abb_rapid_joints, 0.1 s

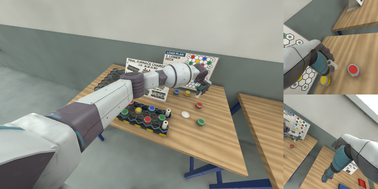R joints 17 107 18 90 105 -76 6, 566 -636 619, 0 1 -100, 100 0 0, 119, tips 21 -14 152, 30 130 154, 6 130 155. L joints 82 3 -79 56 62 -50 10, 845 -225 94, 1 0 -100, -72 70 0, 17, tips 21 -37 153, 34 -73 155, 8 -76 154. Torso joints 545. Base. Head 20 46. Camera 135 26 675, 65 24 -72, 34 -94 0
T_ROB_R: MoveAbsJ [17.2,107.3,18.1,90.1,105.4,-75.5,5.6], vmax, fine, tool0;
T_ROB_R: g_MoveTo 119.0;
T_ROB_R: Set_thumb [21.3,-13.6,151.9];
T_ROB_R: Set_index [30.0,129.6,153.6];
T_ROB_R: Set_middle [5.7,130.3,154.5];
T_ROB_L: MoveAbsJ [82.4,2.5,-78.8,55.8,61.7,-50.2,9.9], vmax, fine, tool0;
T_ROB_L: g_MoveTo 16.7;
T_ROB_L: Set_thumb [20.5,-37.5,152.8];
T_ROB_L: Set_index [33.6,-73.4,154.9];
T_ROB_L: Set_middle [8.4,-75.7,154.3];
Set_torso [545.2];
Set_base [0.0,0.0,0.0];
Set_head [19.9,46.0];

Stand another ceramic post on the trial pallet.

T_ROB_R: MoveAbsJ [17.3,107.4,18.2,90.2,105.3,-75.6,5.7], vmax, fine, tool0;
T_ROB_R: Set_thumb [21.2,-13.5,151.9];
T_ROB_L: MoveAbsJ [82.7,10.3,-78.8,68.0,59.8,-53.7,16.3], vmax, fine, tool0;
T_ROB_L: g_MoveTo 1.9;
T_ROB_L: Set_thumb [22.6,-54.7,147.9];
T_ROB_L: Set_index [31.7,-63.8,151.8];
T_ROB_L: Set_middle [8.1,-67.2,150.6];
Set_base [-0.1,0.1,0.0];
